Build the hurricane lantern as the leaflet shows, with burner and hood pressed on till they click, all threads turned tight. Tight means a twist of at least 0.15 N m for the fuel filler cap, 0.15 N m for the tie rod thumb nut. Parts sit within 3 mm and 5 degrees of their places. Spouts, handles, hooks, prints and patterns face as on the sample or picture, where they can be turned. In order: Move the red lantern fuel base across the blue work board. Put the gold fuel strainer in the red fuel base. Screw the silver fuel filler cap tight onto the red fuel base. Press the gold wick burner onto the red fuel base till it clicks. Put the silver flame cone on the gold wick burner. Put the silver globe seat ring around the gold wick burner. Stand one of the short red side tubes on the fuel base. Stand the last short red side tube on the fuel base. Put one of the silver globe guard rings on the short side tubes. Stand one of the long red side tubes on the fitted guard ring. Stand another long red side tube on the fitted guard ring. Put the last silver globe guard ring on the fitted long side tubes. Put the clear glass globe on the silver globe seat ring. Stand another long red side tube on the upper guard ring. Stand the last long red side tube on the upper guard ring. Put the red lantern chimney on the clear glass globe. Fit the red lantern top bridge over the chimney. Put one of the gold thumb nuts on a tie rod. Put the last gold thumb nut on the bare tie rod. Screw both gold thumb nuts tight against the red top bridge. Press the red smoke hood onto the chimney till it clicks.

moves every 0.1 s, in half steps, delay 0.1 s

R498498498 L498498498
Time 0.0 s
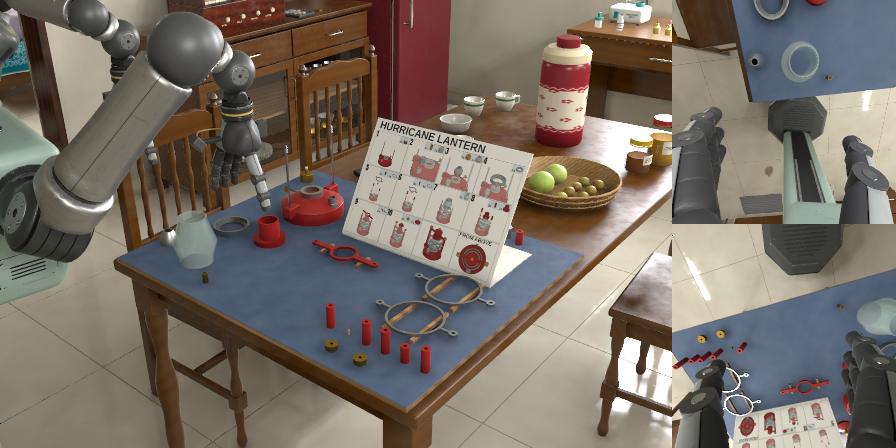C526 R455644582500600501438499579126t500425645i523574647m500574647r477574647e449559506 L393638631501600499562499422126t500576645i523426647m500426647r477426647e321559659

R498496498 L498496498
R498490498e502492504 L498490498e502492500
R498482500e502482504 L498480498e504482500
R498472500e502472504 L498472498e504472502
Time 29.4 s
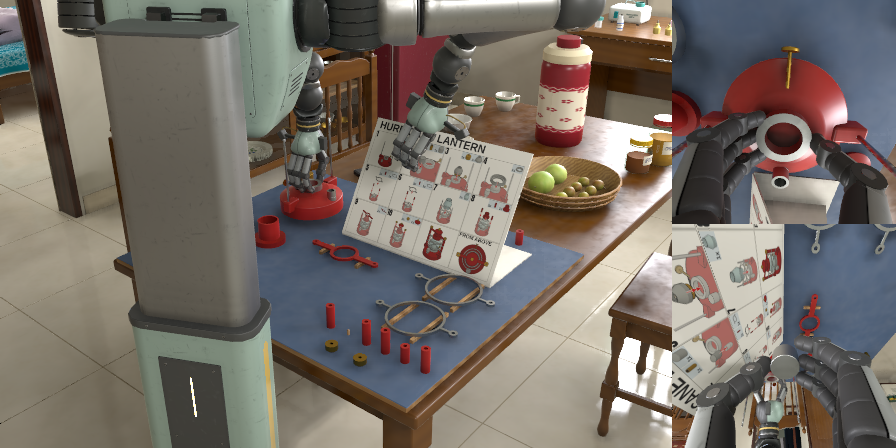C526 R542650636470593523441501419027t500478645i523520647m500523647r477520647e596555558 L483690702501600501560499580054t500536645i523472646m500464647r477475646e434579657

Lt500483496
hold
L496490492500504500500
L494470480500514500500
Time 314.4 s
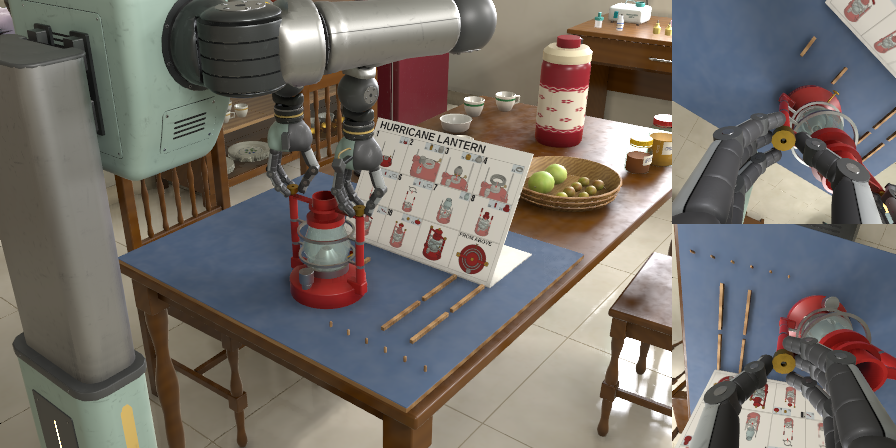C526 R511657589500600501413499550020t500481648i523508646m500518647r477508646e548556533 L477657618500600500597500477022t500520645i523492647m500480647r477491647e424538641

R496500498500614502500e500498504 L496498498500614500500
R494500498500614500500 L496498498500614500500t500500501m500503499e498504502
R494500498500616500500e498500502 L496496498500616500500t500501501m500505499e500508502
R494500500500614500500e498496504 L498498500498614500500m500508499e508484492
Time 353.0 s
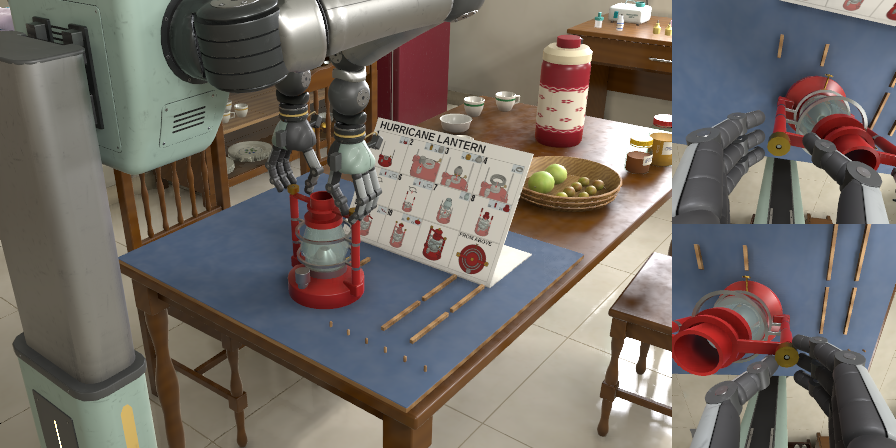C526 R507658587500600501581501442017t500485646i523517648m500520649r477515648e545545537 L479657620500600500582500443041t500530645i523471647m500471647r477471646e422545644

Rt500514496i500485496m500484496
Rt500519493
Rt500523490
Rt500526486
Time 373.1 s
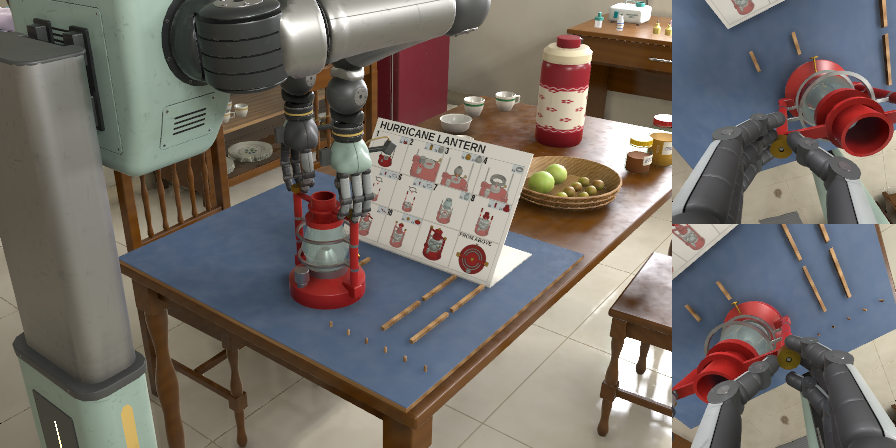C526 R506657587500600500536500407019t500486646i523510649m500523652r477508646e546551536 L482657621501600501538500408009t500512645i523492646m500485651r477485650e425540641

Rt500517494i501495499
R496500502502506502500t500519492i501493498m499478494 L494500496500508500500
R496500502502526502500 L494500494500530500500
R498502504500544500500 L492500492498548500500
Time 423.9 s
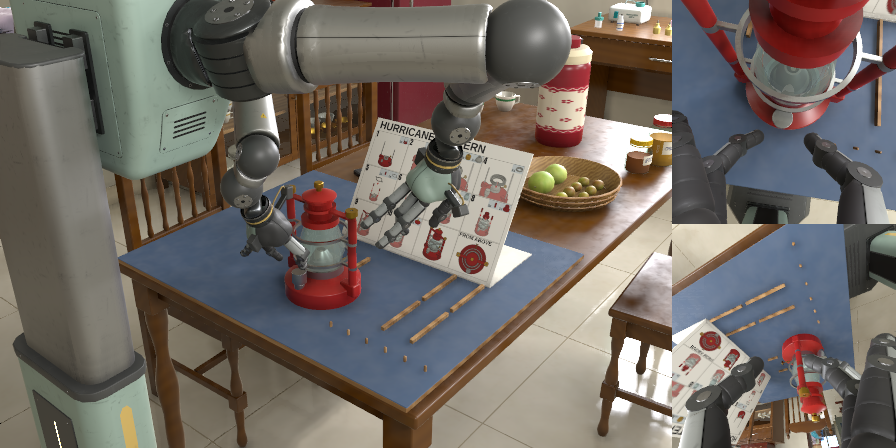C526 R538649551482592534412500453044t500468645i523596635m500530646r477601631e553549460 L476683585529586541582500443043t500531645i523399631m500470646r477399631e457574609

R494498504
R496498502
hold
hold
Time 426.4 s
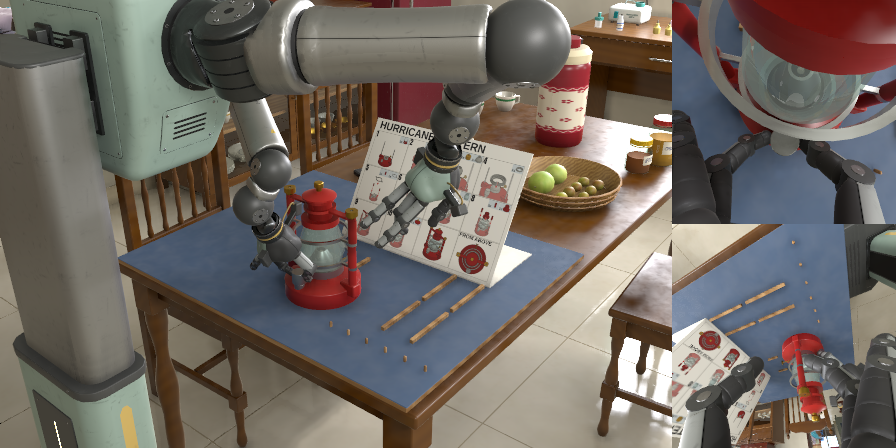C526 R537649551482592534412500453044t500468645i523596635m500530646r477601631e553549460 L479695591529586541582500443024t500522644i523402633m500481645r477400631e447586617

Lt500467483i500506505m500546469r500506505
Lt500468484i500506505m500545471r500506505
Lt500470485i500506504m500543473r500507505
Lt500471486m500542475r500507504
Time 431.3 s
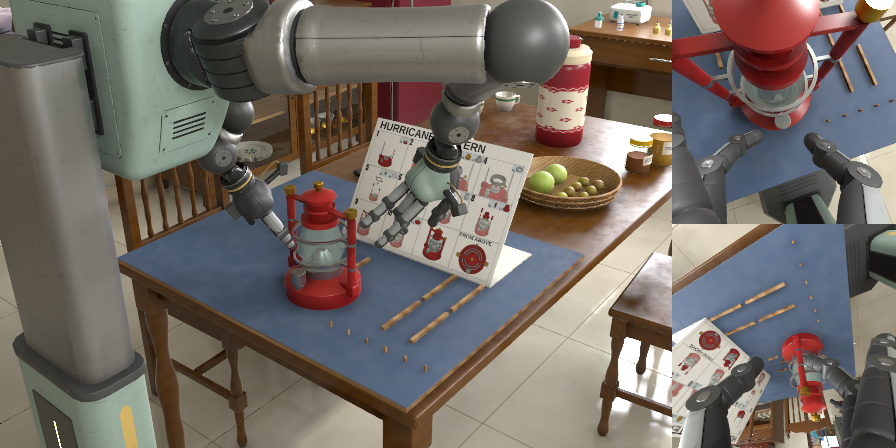C526 R537649551482592534412500453044t500468645i523596635m500530646r477601631e553549460 L472669587545586524548499412044t500531645i523397629m500470647r477398629e425582638

L496464500e538444489
L496484500e518472494
Le506490498
L496500500
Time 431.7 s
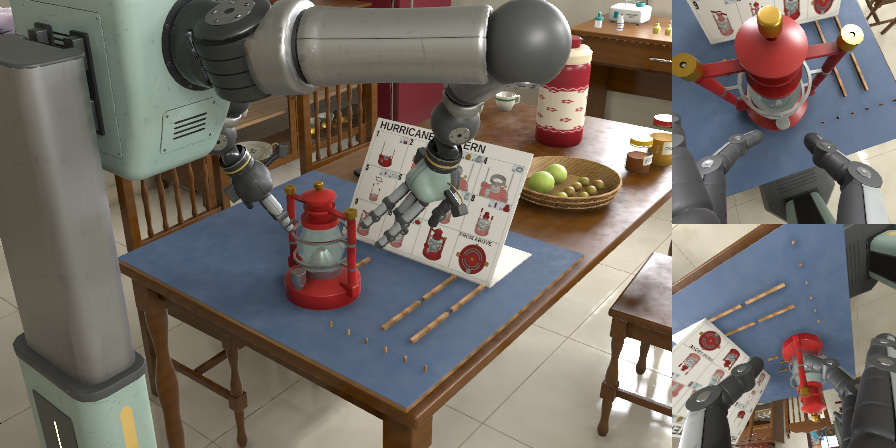C526 R537649551482592534412500453044t500468645i523596635m500530646r477601631e553549460 L472662588544586524548500412044t500531645i523397629m500470647r477398629e434570636

hold
hold
hold
L498498496
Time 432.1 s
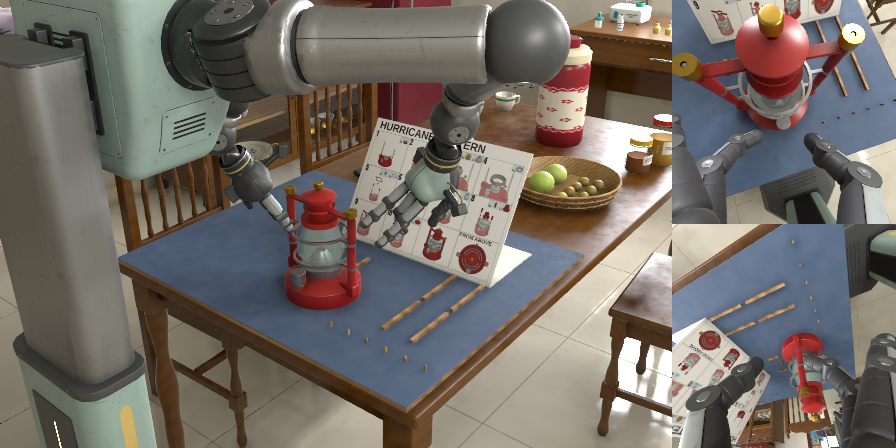C526 R537649551482592534412500453044t500468645i523596635m500530646r477601631e553549460 L472663588544586524548500412044t500531645i523397629m500470647r477398629e434570636

L498498496
hold
hold
L484496506496484504500t500503500m500497500e518474490
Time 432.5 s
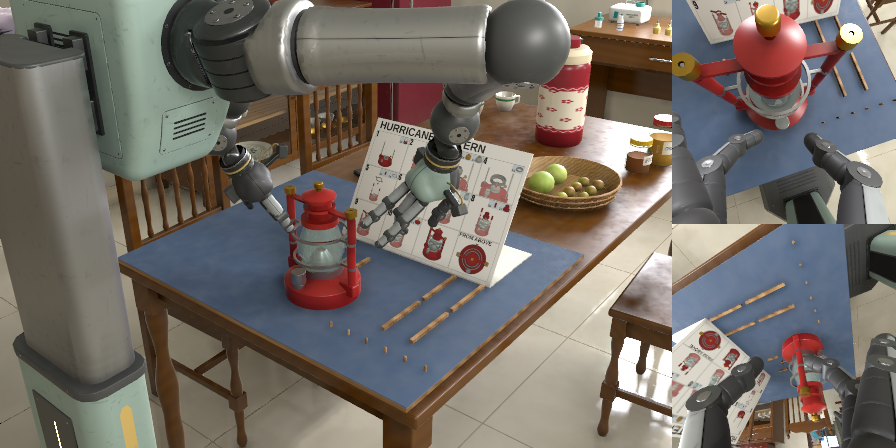C526 R537649551482592534412500453044t500468645i523596635m500530646r477601631e553549460 L472663587544586524548500412044t500531645i523397629m500470647r477398629e435570635

L470494515492468510500t500507500m500494500e534442481
L455490525490454516500t500510500m500490500e530428485
L441488533484440520500t500512500m500489500e498442508
Re502492506 L435486537480432518500t500512500m500488500
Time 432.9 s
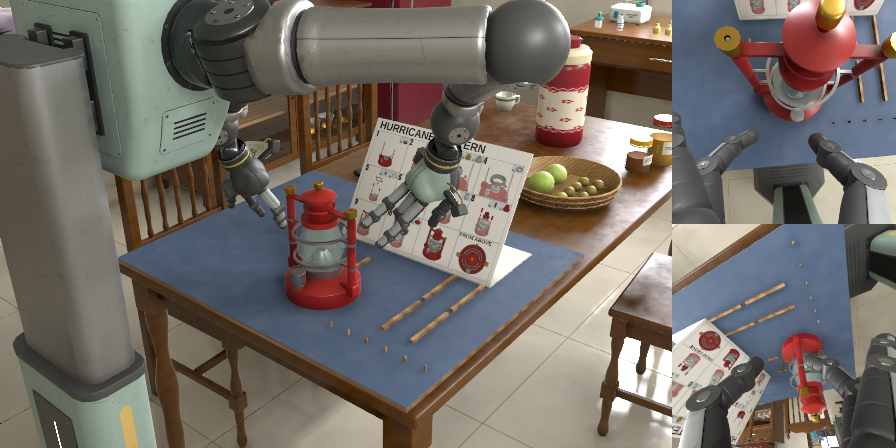C526 R537649551482592534412500453044t500468645i523596635m500530646r477601631e553549460 L465661592529591529570500429058t500538645i523397629m500463647r477398629e440560632

L433486539476430516500t500510500m500491500
L433488543474430513500
L435490543474432509500
L441486545472430505500
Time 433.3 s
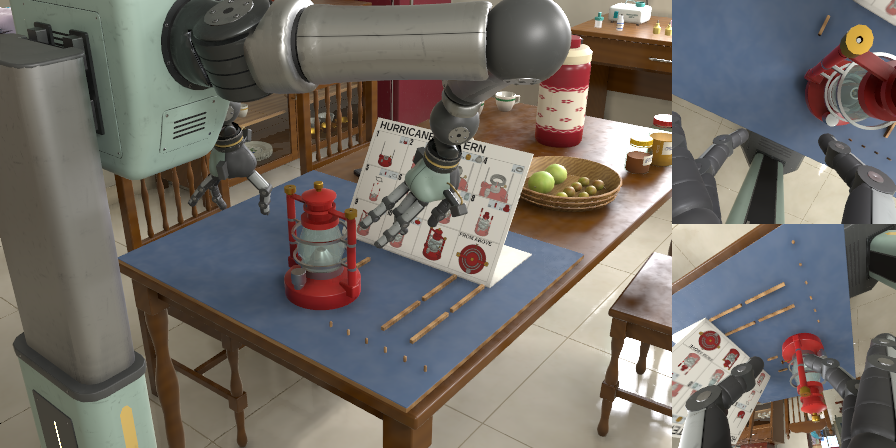C526 R537649551482592534412500453044t500468645i523596635m500530646r477601631e554548460 L449659602504598517598499482079t500549645i523397629m500452647r477398629e419553646

L449486549472432501500
L461484561472432497500
L473484569474432493500
L478482576474430489500
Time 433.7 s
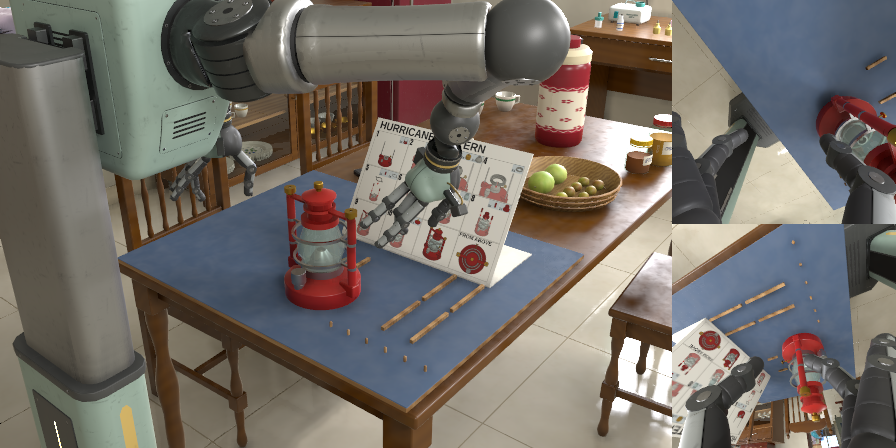C526 R537649551482592534412500453044t500468645i523596635m500530646r477601631e553548460 L441656612501600499596499528079t500549645i523397629m500452647r477398629e393552653

L480482576474432487500
L480484576476430484500e368504475
L483484574480432482500
L485484564486440482500
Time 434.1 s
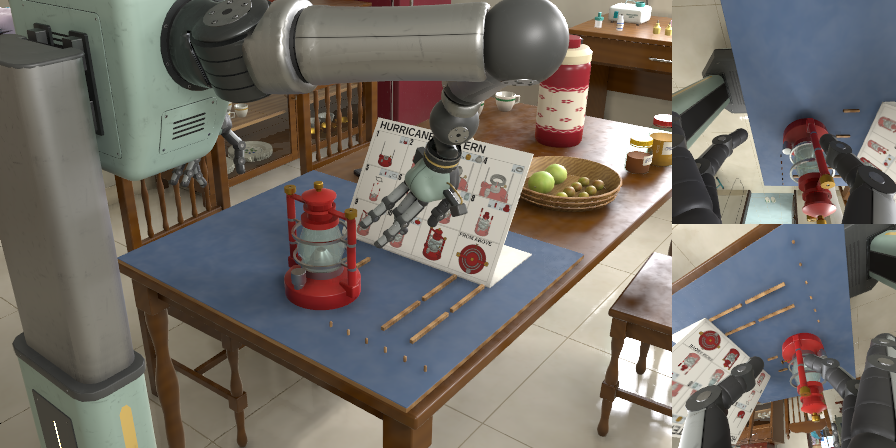C526 R537649551482592534412500453044t500468645i523596635m500530646r477601631e553549460 L438652629517597484568500573079t500549645i523397629m500452647r477398629e361553651

L485486554490450482500
L489490540492462486500
L493494528494472490500
L498496512
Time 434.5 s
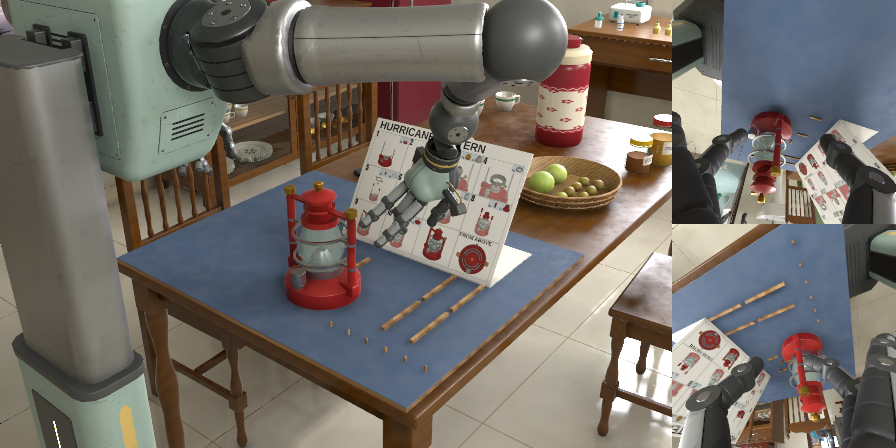C526 R537649551482592534412500453044t500468645i523596635m500530646r477601631e553549460 L436649640534593485539500592079t500549645i523397629m500452647r477398629e342556644

L498498502
L498500498502500500500
hold
hold
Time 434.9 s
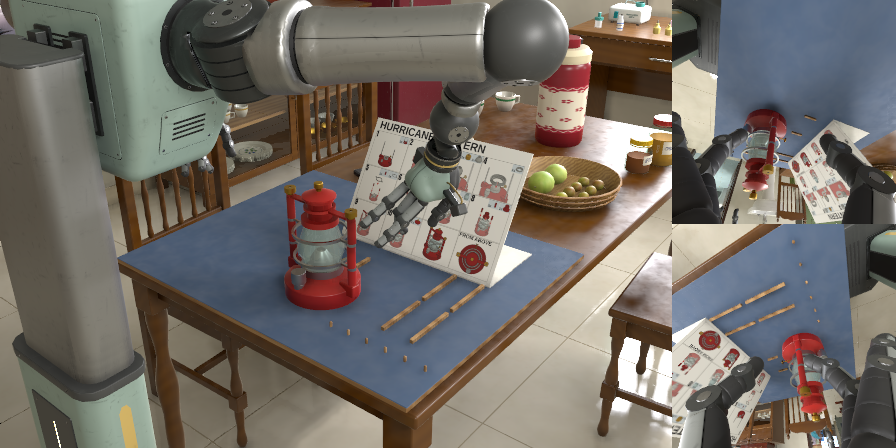C526 R537649551482592534412500453044t500468645i523596635m500530646r477601631e553549460 L436649641536592487536500593079t500549645i523397629m500452647r477398629e340556643

L498498498
hold
hold
hold
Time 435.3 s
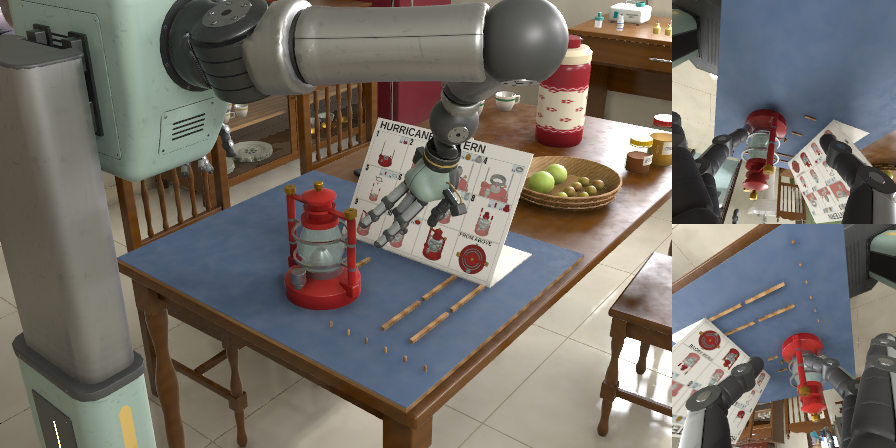C526 R537649551482592534412500453044t500468645i523596635m500530646r477601631e553549460 L435649641536592487536500593079t500549645i523397629m500452647r477398629e340556643

hold
hold
hold
hold
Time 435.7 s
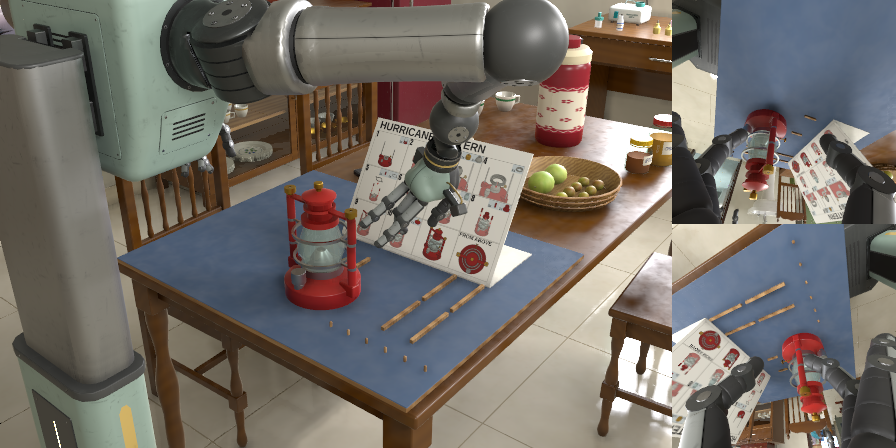C526 R537649551482592534412500453044t500468645i523596635m500530646r477601631e553549460 L436649641536592487536500593079t500549645i523397629m500452647r477398629e340556643

done
